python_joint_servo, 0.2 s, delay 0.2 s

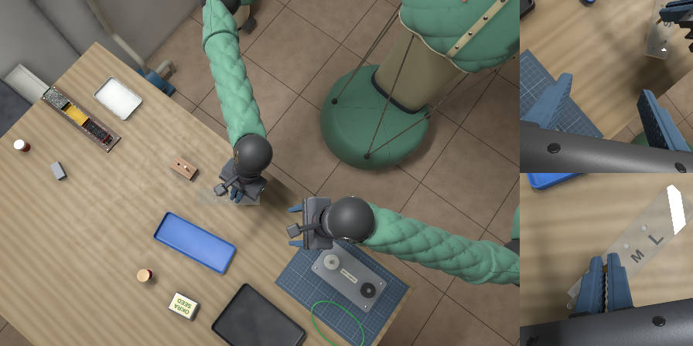R joints 58 35 -61 103 -132 87 47, 849 -117 916, 40 7 -91, 16 -99 0, 5. L joints 61 33 -55 107 -117 88 14, 813 48 1015, 29 -31 -90, -73 -69 0, 68. Torso joints 690. Camera 923 22 1913, -16 -13 -98, -68 73 1
right.servo_j([1.006, 0.615, -1.060, 1.801, -2.306, 1.526, 0.823])
right.gripper.move(0.005)
left.servo_j([1.059, 0.569, -0.959, 1.860, -2.041, 1.540, 0.248])
left.gripper.move(0.068)
torso.move(0.690)

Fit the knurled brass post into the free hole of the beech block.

right.servo_j([1.049, 0.617, -1.036, 1.821, -2.265, 1.577, 0.823])
right.gripper.move(0.000)
